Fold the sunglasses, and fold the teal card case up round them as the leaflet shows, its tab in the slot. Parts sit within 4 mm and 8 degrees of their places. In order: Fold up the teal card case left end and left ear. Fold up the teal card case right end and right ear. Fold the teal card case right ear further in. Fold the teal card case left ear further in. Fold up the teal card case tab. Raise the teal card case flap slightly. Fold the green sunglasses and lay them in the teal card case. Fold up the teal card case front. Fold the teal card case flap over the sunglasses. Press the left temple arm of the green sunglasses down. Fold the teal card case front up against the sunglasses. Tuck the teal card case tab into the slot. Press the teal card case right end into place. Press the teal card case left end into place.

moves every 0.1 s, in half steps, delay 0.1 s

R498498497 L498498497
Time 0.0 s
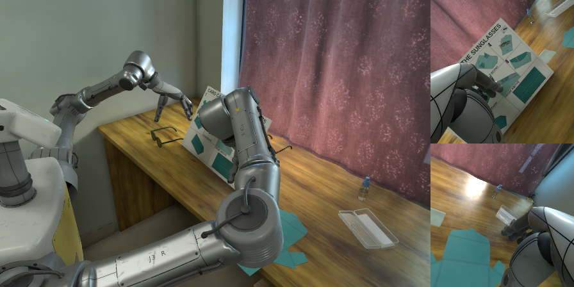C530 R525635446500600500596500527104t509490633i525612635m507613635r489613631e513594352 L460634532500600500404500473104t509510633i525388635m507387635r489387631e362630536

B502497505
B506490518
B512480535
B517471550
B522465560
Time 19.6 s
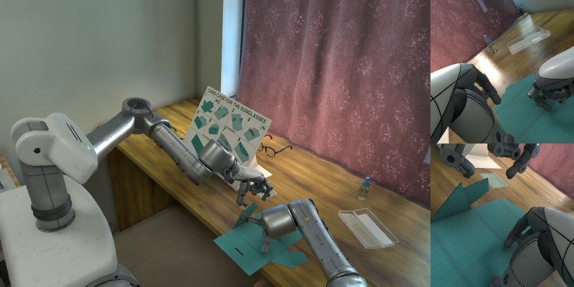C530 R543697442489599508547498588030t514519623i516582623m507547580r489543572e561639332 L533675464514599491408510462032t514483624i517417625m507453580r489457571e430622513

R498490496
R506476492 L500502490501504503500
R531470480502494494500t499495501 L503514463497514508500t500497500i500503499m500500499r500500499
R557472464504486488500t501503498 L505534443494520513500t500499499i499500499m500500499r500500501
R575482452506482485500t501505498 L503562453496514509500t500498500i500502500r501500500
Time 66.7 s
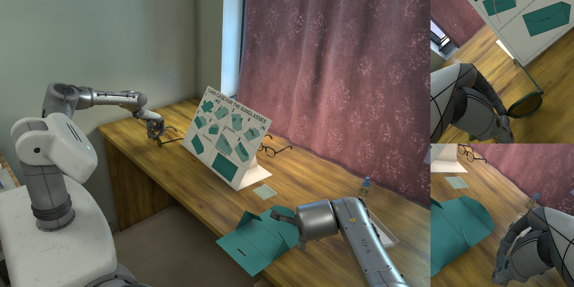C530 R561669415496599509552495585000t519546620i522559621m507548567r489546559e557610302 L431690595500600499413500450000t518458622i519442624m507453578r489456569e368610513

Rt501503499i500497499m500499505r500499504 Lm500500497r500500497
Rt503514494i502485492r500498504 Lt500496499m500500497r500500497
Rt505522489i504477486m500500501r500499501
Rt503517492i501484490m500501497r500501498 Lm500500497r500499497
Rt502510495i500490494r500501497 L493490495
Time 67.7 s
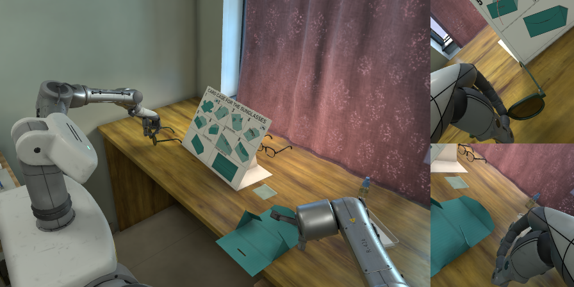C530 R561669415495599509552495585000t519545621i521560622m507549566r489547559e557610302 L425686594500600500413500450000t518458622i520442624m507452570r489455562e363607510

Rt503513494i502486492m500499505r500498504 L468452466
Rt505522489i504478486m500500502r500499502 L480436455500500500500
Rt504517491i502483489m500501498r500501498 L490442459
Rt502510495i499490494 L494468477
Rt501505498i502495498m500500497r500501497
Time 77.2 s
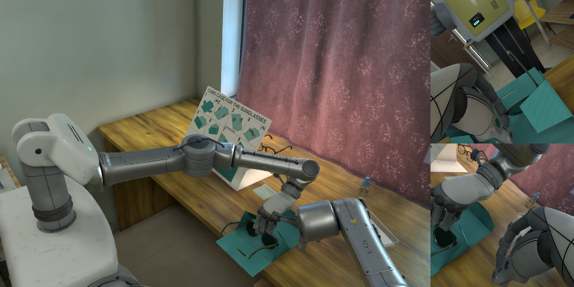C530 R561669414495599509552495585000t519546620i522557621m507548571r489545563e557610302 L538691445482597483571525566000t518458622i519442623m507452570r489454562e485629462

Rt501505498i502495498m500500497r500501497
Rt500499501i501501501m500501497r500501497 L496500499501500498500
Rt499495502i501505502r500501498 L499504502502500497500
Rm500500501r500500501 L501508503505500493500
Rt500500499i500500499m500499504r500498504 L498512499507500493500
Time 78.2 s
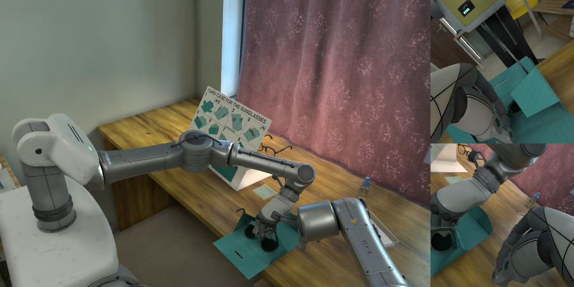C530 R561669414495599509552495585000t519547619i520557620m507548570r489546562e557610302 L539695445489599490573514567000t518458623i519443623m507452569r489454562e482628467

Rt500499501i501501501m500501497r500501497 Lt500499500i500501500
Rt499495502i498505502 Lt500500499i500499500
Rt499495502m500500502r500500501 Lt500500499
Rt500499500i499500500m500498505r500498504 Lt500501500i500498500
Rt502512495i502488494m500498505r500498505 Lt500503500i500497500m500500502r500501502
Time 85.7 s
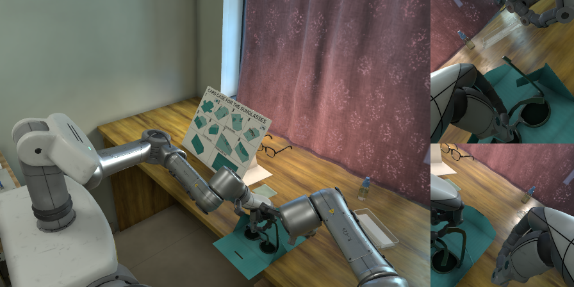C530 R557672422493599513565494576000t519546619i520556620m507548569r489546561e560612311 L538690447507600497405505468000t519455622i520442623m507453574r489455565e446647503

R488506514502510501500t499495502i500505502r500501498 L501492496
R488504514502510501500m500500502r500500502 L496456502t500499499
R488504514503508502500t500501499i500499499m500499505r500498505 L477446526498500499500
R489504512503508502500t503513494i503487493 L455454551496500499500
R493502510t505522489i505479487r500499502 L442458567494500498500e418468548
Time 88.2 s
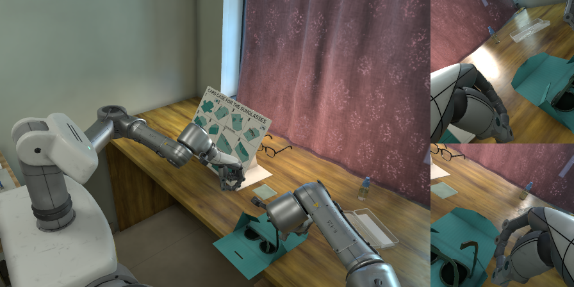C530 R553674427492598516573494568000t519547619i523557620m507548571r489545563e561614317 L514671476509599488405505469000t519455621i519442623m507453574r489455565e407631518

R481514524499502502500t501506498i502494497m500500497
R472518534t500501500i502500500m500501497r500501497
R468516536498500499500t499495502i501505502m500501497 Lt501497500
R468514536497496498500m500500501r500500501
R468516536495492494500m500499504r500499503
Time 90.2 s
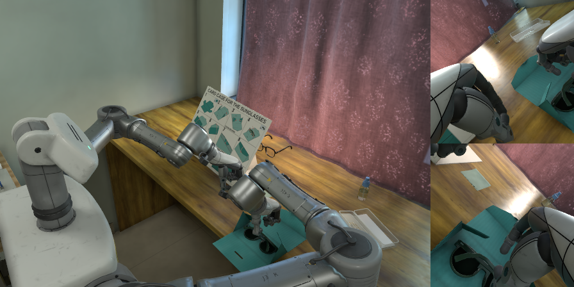C530 R539686445508599493569499572010t517532622i519569624m507547580r489544572e558616355 L514671476509599488405505469000t519455622i519442623m507453574r489455565e407631518

R498496499493508495500
Ri500499500
hold
hold
Rt500501500 Lt501498499
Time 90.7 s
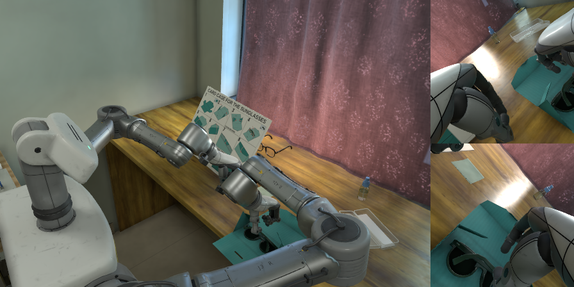C530 R539685445512598487575500567011t516531622i518571624m507547580r489544572e556614360 L514671476509599488405505469000t519455622i519442623m507453574r489455565e407631518

Ri500499500
R501500498
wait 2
R499496497
R499484497t499497500i499503500 Lt500502502i500498501
R497472493503500499500t500499500i500501500 L501498496t500502500i500499500m500500502r500501503
R482478473509502497500t499496500i499504500 L516498487497498498500t499507500i499494500m500501504r500501505
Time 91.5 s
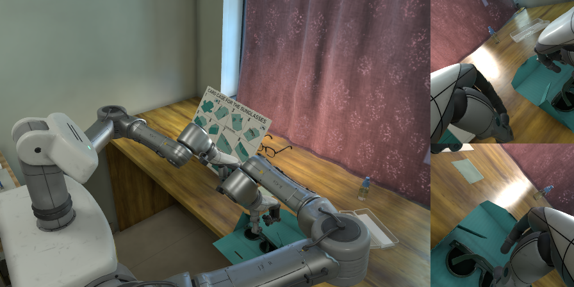C530 R539684445511598487575500567012t516531622i518571624m507547580r489544572e556614360 L514671476509599488405505469000t519456622i519442624m507453574r489455565e407631518

R463490448518504495500t499493500i499506500 L533500477492498497500t498511500i498490500m500501504r500501505
R449498426526504494500t499492500i499508500 L542500471491498499500t498512500i498488500m500501503
R441502413532504493500 L545500470492498497500t498511500i499489500m500500502
R439512416530504492500 L544500472492498497500t498511500i499490500m500499502
R444526430524504490500 L541500472492498497500t498511500i499490500e548512487
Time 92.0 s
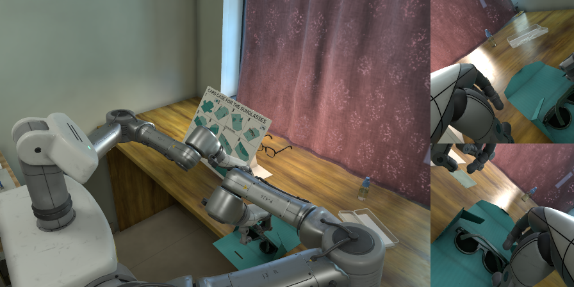C530 R529682431516599505576484563025t515522622i517580624m507547580r489544572e559613351 L522672470511598482406504467013t516470622i518428624m507454579r489456571e416635516

R455548449518502488500e496542527 L543500474492496497500t498511502i499490502e545510487
R466564469514500487500e489536548 L543502474491496496500t498510505i499490505
R480566484508500488500e481516562 L544500472491498496500t497513509i500493507
R490558493506502492500e480504557 L542498471491498496500t498509508i500492508
R495534497e489500534 L541500472492498497500
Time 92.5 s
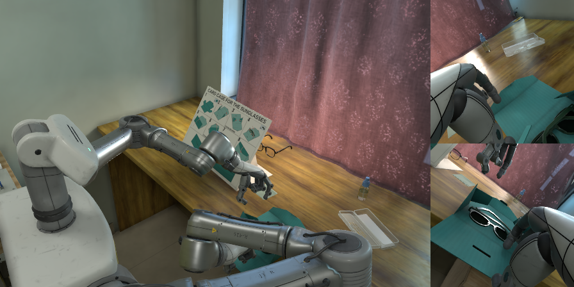C530 R519696420527594522574465558026t515522622i517580624m507547580r489544572e556621362 L536672462514596474407503464042t512490630i516410631m507453580r489456571e430639512

L541504472491496499500
R499498497498500499500 L544496472491496496500
L542504471491498496500t500499500
L540504474492498497500t500500501
L533514477492496497500t500501500
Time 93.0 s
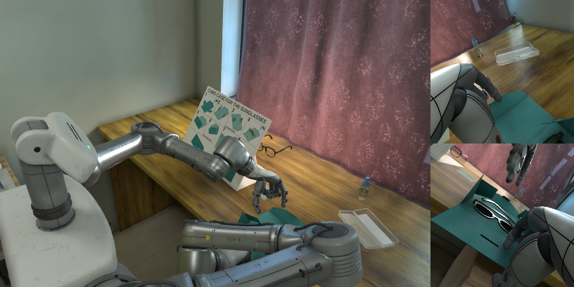C530 R519699420528593522574464557026t515522622i517580624m507547580r489544572e555621364 L546673455516593467407502462046t512492633i516406635m507453580r489456571e438642508

L524540483
L514570490
L506582495498500499500
L499580497t500499500e494550488
L498560499
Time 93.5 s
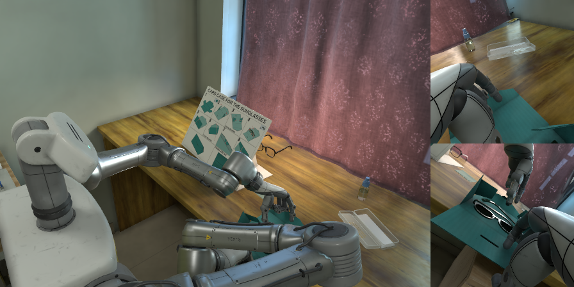C530 R519699420528593522574464557026t515522622i517580624m507547580r489544572e555621364 L552686451517591463408501461047t512493633i516406635m507453580r489456571e442652503

L497538498
L497518498
L498514499
hold
Lt500501501
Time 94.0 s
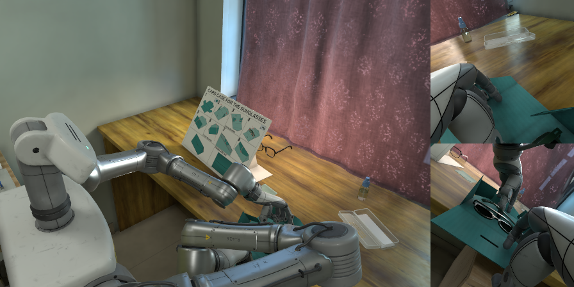C530 R518699420529593522574464557026t515522622i517580624m507547580r489544572e555621364 L552694451517591463408501461046t512491633i516406635m507453580r489456571e441657502

L498514499
hold
R507498505e500486500
R517498514e498478499
R524496519498500503500e505470486 Lt500501501
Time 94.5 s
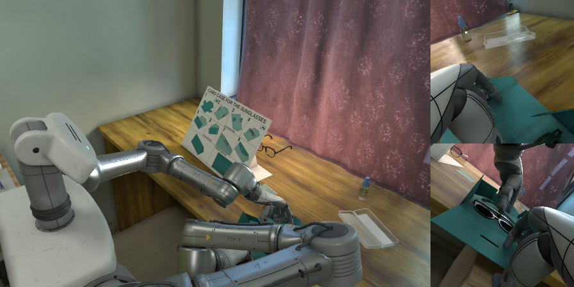C530 R519699420528593522574464557026t515522622i517580624m507547580r489544572e555620364 L552694451516591462408500461046t512491633i516406635m507453580r489456571e442656502

R522490518494500508500
R520476514490500515500
R513466509484498523500 Lt500501500
R513454509491496528500
R518450513507496525500
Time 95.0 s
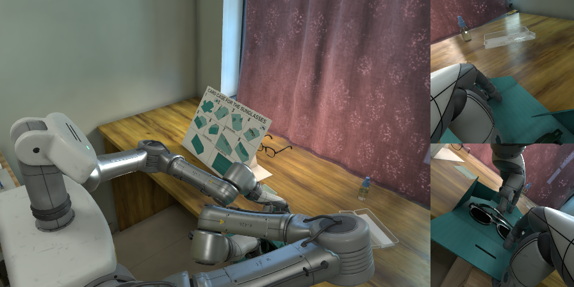C530 R524695424518597515577476560026t515521622i517580624m507547580r489544572e557610357 L552694451516591462408500461046t512491633i516406635m507453580r489456571e442656502

R524454514519496518500 Lt500502500
R529458518523494516500t500500499
R533466523523494513500
R538474526519496508500
R541484528512498504500
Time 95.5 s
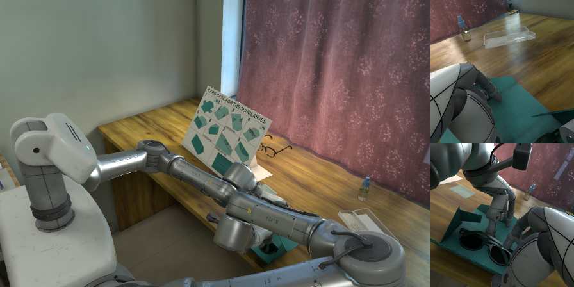C530 R530684430501596529577481561027t515520622i517580624m507547580r489544572e559604338 L552694451516591462408500461046t512492633i516406635m507453580r489456571e442656502

R542494531507500500500
R537502531504500498500t500502500
R532508527
R522510518
R510506507
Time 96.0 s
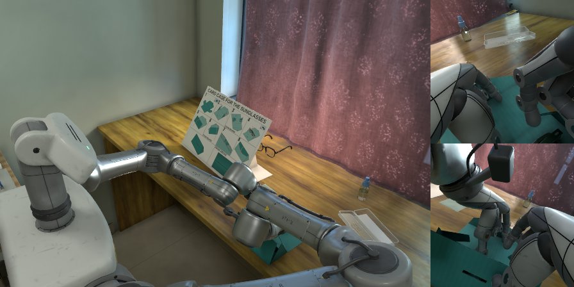C530 R540683437500594534577478560027t515521622i517580624m507547580r489544572e560606335 L552694451516591462408500461046t512492633i516406635m507453580r489456571e442656502

R492498494
R475492480 Lt500502501
R463492469499500502500
R458500469496500502500e498492503
R458508469493502500500t500501501
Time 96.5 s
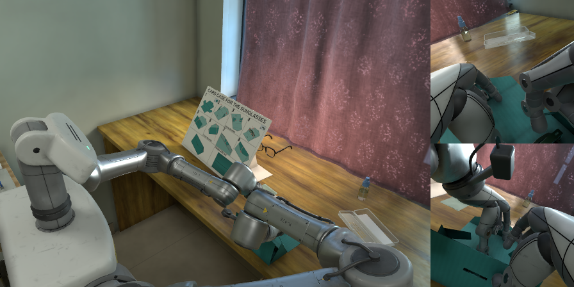C530 R537683435500594534577478560026t515521622i517580624m507547580r489544572e560606334 L552694451516591462408500461046t512492633i516406635m507453580r489456571e442656502

R459516472488502496500t500500501
R469516478488502496500t500499500
R485508490492502497500
hold
hold
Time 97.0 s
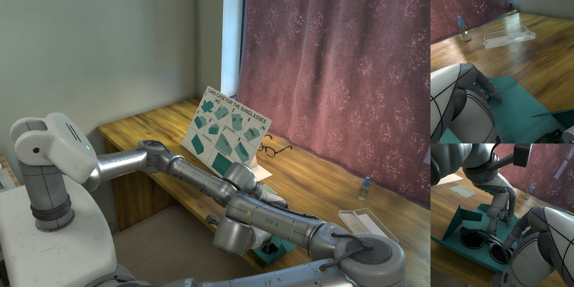C530 R529686428502596527578481560026t515521622i517580624m507547580r489544572e560605339 L552694451516591462408500461046t512492633i516406635m507453580r489456571e442656502

hold
hold
hold
R499500502
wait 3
R496500502495500504500t500498500i500503499 Lt500503500
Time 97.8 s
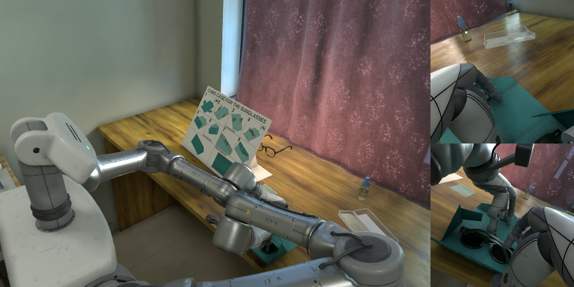C530 R529686429502596527578482560026t515521622i517580624m507547580r489544572e559605340 L552694451516591462408500461046t512492633i516406635m507453580r489456571e442656502

R491498506491500506500t500499500i500502499
R489498509490500508500t499496503i499504503
R487498508490500508500t500498501i500501501
R488498506490498508500t499496504i500504504
R491498506490498508500t500498502i500502502 L497506498t499504501i500499501
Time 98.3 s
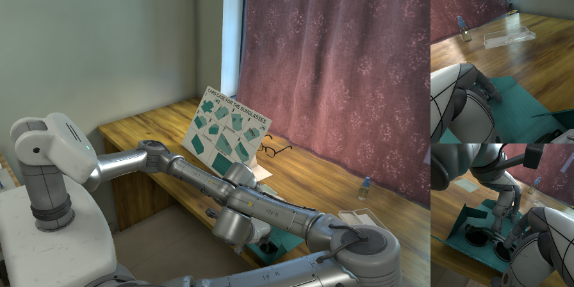C530 R526686430497598520578490561032t514518624i516584625m507547580r489544572e559603343 L552694451516591462408500461046t512492633i516406635m507453580r489456571e442656502

R489500505490500508500t499494504i500505504 L497472498t499505501
R488500506490500508500t500498502i500501501 L499434502502500497500t500501498i500502498
R488498506490500508500t499495503i500503503 L510428521504498508500t501493499i500504500
R489504505492500509500t499495504i500505505 L518450541508498520500t501483499i501514500m500500497r500500498
R493524503494500505500t499497504 L526474557508496530500t501497497i500502497m499500500r500500501
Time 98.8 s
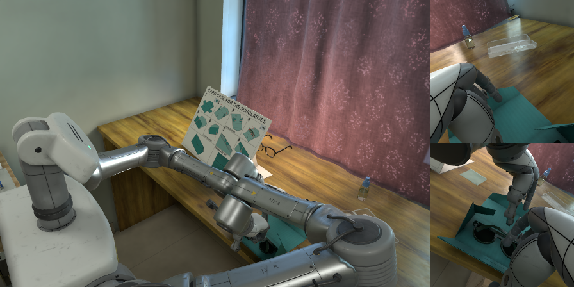C530 R524686431490599510578502562039t513513629i516589630m507547580r489544572e558602346 L553685453514592464408499460046t512492633i516408634m507453580r489456571e444650503

R494544501t500500502 L529486564509496533500t501499494i500502493m500500501r500500501
R497546501t500500501 L529490564508496535500t501499491i499501491
R498534499e501522513 L526496557509496533500t502493493i500507493
R497518498 L517514539508498527500t502491496i501509496
Rt500499500 L507536517508500520500t500496502i501504500m500500499r500500499
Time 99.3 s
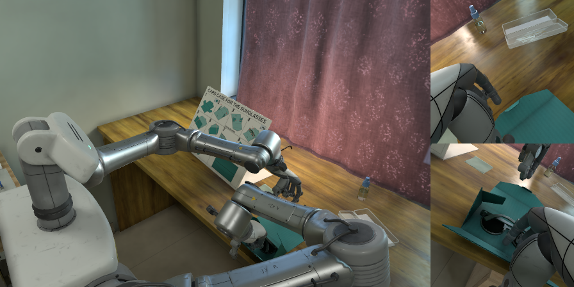C530 R523694432488599508578505562045t512509633i516593634m507547580r489544572e558607350 L560681470487595470414474457030t514482624i516417625m507453580r489456572e457633497

L501558503506500516500t499506502i500502499m499500500r499500500
R498510499i500499501 L496564495504500512500t500504498i500501499m500500501r499500500e522518479
L497542493t500499497m500500501r500500501e511514488
L498512496502500501500t501496498r501500500
L498500499t501495500
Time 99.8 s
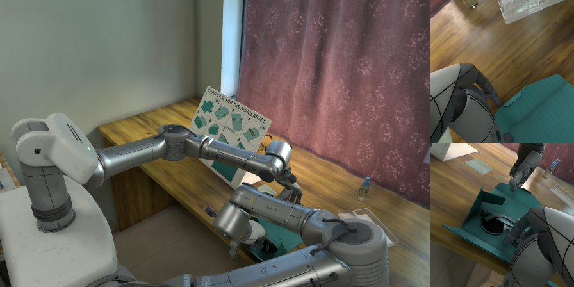C530 R523695432489599509578503562045t512508633i516593634m507547580r489544572e558607350 L560693471474593474418464456027t514481622i517423623m507453581r489456571e464635491

Lt500498500i500502500
Ri501500501 L497500501t501490498i502511497m500500497r500500498
L487502494500502500500t500498500i500500501m500500499r499500500
L477502487i499497501r500500501
L479490488r500500501
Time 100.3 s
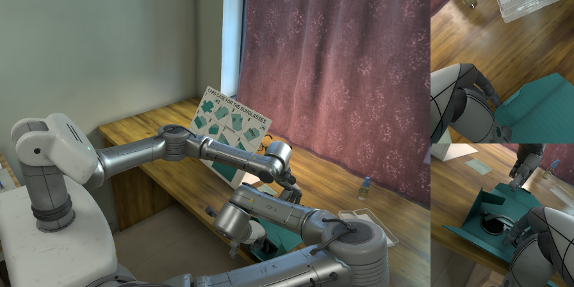C530 R523694432489599509578503562045t512508633i516593634m507547580r489544572e558607350 L559694471474593474418464456015t516472621i518429622m507453579r489456570e463636492

Ri501501501 L484474491i500498500m500500501
L490464490
L488462489501500498500
Ri501501500 L482460487502500497500
L477456484502500494500
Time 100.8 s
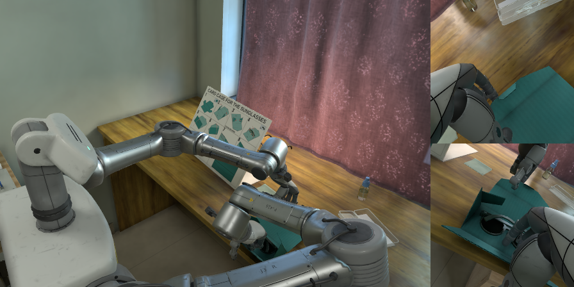C530 R523694432489599509578503562045t512508633i516593635m507547580r489544572e558607350 L555688468474593475417465456021t515475622i517423624m507453580r489457571e460633495

L472456478501500491500
Ri500502500 L467458474499498487500
L462464471497498486500i500502499
L458470469496498485500
L455476467495498487500e464500524
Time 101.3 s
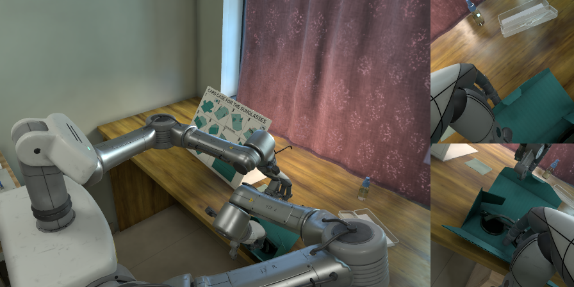C530 R523694432489599509578503562045t512508633i516593634m507547580r489544572e558607350 L548677462484596475415474455021t515475622i517423624m507453580r489457571e452630501

L453482465494498488500e462502523
L452490464491498489500
Ri501501501 L452496464490498490500
L453504465491498492500i500501501
L456510465491498492500
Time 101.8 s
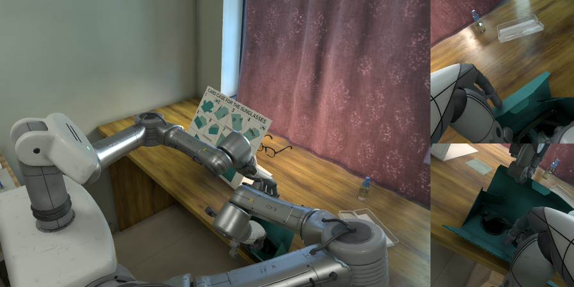C530 R523694432489599509578503562046t512508633i516593634m507547580r489544572e558607350 L536673452497595469413482454021t515475622i517424623m507453580r489457571e442632507

L459516467490498493500
L463518472492500494500
L478512482495500497500i499499501
Ri501501500 L496506495499500502500
L520498514503502507500
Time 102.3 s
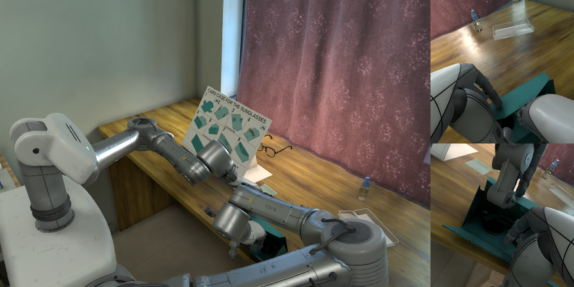C530 R522694432489599510579502562046t512508633i516594635m507547580r489544572e558607350 L526675445505593464413486453021t515475622i517423623m507453580r489457571e435639510

L540488530505502511500
L553482539507502515500
L555486540507502515500i500499500e544458482
L554496542507502515500e544468479
L554504542507504515500i500499499
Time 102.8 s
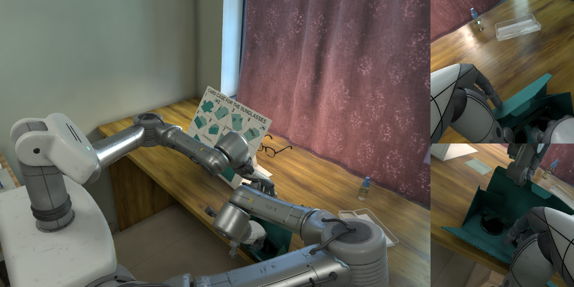C530 R523695432489599509579503562045t512508633i516593634m507547580r489544572e558607350 L536672453495594468414479454021t515475622i517424624m507453580r489457571e442631507

L554510542506504516500
L550516537503502517500
L530510523
hold
hold
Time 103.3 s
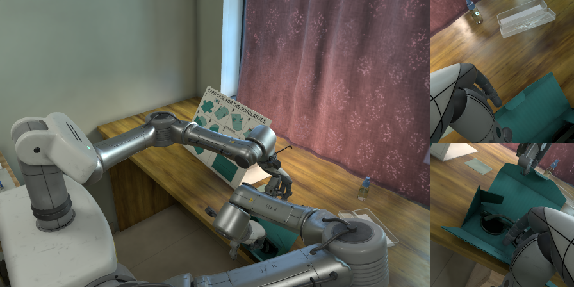C530 R523695432489599509578503562045t512508633i516593634m507547580r489544572e558607350 L548675462481594471416469456021t515475622i517423623m507453580r489457571e453628500

hold
Ri501501501 L500500500
hold
L502498497499498502500t500503500i500497500
L508494491495492504500
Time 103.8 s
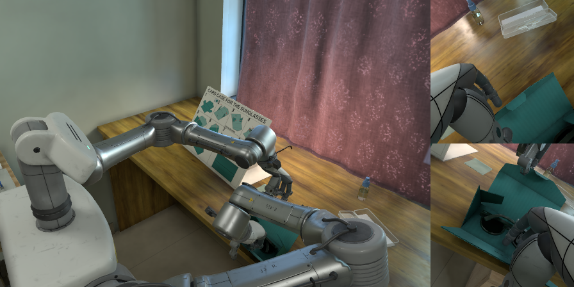C530 R523694432489599509578503562045t512508633i516593634m507547580r489544572e558607350 L548675463481594471416469455021t515475622i517423623m507453580r489457571e453628500

R497502498t500498501i501504502 L515492486491488503500t500503500
R497488498 L514490483489486505500t499505501i499496501
R497466498498500503500t499497501i501506501 L513490485489486505500t499503500i499497500
R498440496500502500500t499495500i500505499 L511490484489486505500t499505503i500495503
R500440493506506492500t499492500i499506499 L511488484491486503500t500502501i500499501
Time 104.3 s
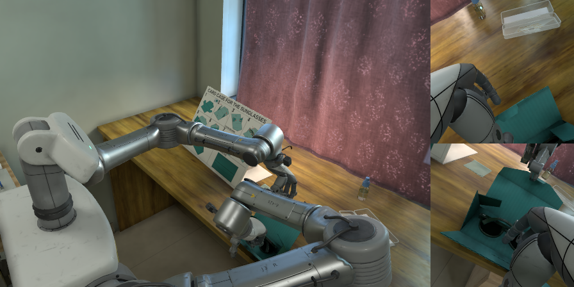C530 R522690432488599508579504562051t511505634i517599636m507547580r489544572e558605349 L552673459481590461423462449030t514481623i516417624m507453580r489457571e457627497

R504462488515510481500t498490500i499508500 L511490484491486503500t499504503i500496503
R505480486520514475500t498489500i499509499 L510496485489490505500
R507488486521516473500t499492499i500507499 L507504486490494508500t498508506i500494506
R507488486522516472500 L505508486490498508500t499502502i500499502
R507488486522516472500 L503512485490502508500t499503504i500497504
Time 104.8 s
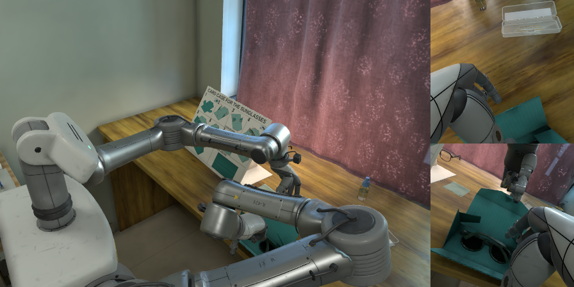C530 R525681429508597523584480551072t509491633i516612634m507547580r489544572e556600350 L555672454480585451430452446041t513489629i516410630m507453580r489457571e461628494

R507490486522516472500e489514544 L502516487490504510500t500500501i500499501
R507490486522516472500e480500557 L500518486490504510500t499503502i500497503
R506490487520516470500e473486571 L500516486489504509500t500502501i500499501
R506488487520516470500e460482582 L500516486489504509500t499502502i500498502
R505490486520516470500e452480591 L500514490493502507500
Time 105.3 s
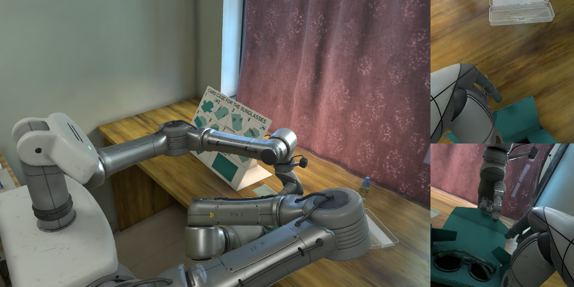C530 R529678426536585539581451533073t509490633i516611635m507547580r489544572e552600363 L556676450471577443434441454045t512491632i516407633m507453580r489457571e466630490

R505494486519516472500e409454624 L499508494t500501501
R507492490516514477500e389438625
R504492498507508486500e428462572 L496498499
R501496498e475490522 L498498499500500500500
hold
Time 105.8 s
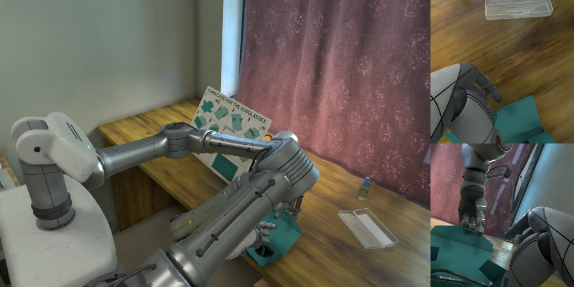C530 R531676424555571545572433517073t509490633i516611635m507547580r489544572e533590388 L556678449469575442435439456046t512492633i516406634m507453580r489457571e467631488

hold
hold
L496496499
R497496498
L497498501
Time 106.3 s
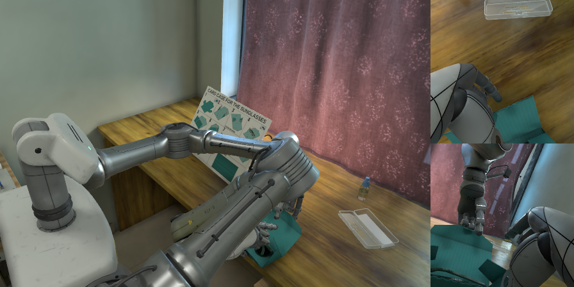C530 R531676424555571544572433517073t509490633i516611635m507547580r489544572e533590389 L556678449469575442435438456046t512492633i516406634m507453580r489457571e467632488

hold
L498498499
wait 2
L503494499
L508488503
L511488502499502502500
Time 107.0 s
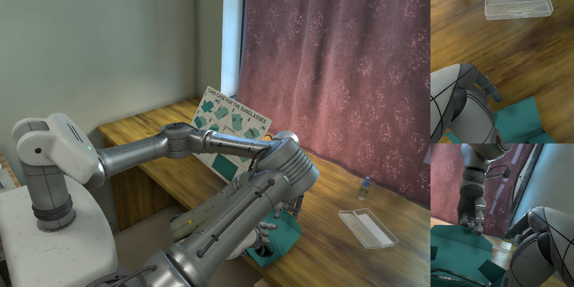C530 R531676424555571544572433517073t509490633i516611635m507547580r489544572e533590389 L556677449469575442435438456046t512492633i516406634m507453580r489457571e467631488

L509490501498502503500
L508496498495504507500
L508502496493506510500
L508506496493508514500
L506504495493508514500
